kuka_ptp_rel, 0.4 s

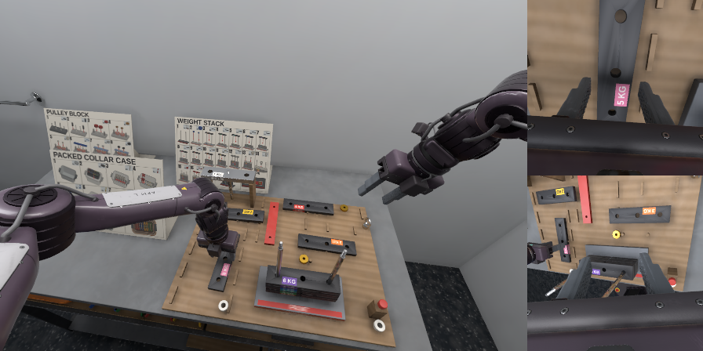R joints 124 77 -114 113 -74 18 -40, 469 -295 355, 21 32 -92, -15 -92 -36, 58. L joints 78 21 -111 77 -63 -6 132, 493 98 66, 0 -1 -100, -26 -97 1, 58. Torso joints 837. Base. Camera 138 -8 761, 71 -5 -70, -7 -100 0

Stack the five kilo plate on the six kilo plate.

L: PTP_REL {A1 -3.40, A2 -2.45, A3 -0.87, A4 -5.62, A5 2.17, A6 0.37, A7 -2.44}
